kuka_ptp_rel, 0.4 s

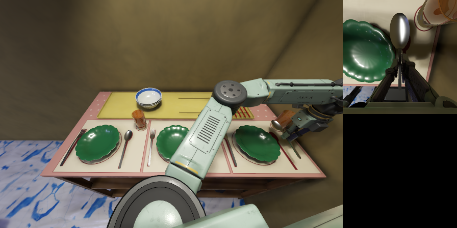R joints 41 102 91 68 -101 -94 85, 381 -607 78, 0 1 -100, -25 -97 -1, 6. Torso joints 584. Base. Head -14 47. Camera 233 -19 533, 66 -16 -73, -24 -97 0

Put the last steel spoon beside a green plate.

PTP_REL {A1 1.92, A2 -3.69, A3 1.25, A4 0.40, A5 2.96, A6 2.58, A7 -1.99}
GRIP(0.0)
